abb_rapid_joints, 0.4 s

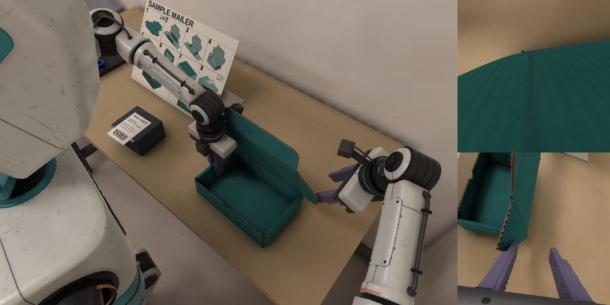R joints 76 44 -61 77 96 -87 -71, 571 -199 160, 10 47 -88, 97 16 20, 55. L joints 98 23 -110 101 89 -72 86, 449 75 40, 7 1 -100, 15 -99 0, 9. Torso joints 312. Base. Camera 144 -365 790, 39 49 -78, 78 -62 0
T_ROB_R: MoveAbsJ [75.7,43.7,-60.7,77.3,96.5,-86.6,-70.8], vmax, fine, tool0;
T_ROB_R: g_MoveTo 55.4;
T_ROB_L: MoveAbsJ [97.6,23.0,-109.8,100.7,89.4,-72.0,85.8], vmax, fine, tool0;
T_ROB_L: g_MoveTo 8.9;
Set_torso [312.0];
Set_base [0.0,0.0,0.0];

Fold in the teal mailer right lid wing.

T_ROB_R: MoveAbsJ [69.3,46.7,-57.3,83.9,102.3,-82.5,-69.8], vmax, fine, tool0;
T_ROB_R: g_MoveTo 55.8;
T_ROB_L: MoveAbsJ [97.5,22.9,-109.7,100.5,89.4,-72.0,86.3], vmax, fine, tool0;
T_ROB_L: g_MoveTo 0.1;
